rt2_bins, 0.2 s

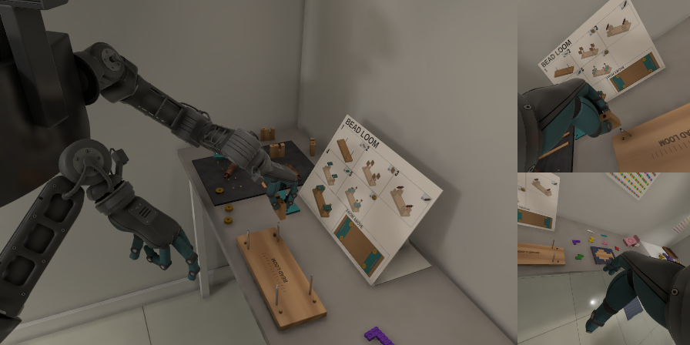R 433 -155 298, 0 0 -100, 100 0 0, 96, tips 15 -12 123, 24 105 124, 6 106 125, -10 40 66. L 533 261 147, 1 3 -100, -70 -71 -2, 12, tips 15 -31 124, 24 -57 125, 6 -59 125, -10 -42 56. Base. Camera 772 -625 866, -27 78 -56, 94 33 0

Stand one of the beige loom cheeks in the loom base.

0 128 128 128 128 128 128 0 128 128 128 128 128 128 128 128 128 128 128 128 128 124 126 129 128 125 255 128 128 128 128 128 128 128 128 128 128 128 128 128 128 128
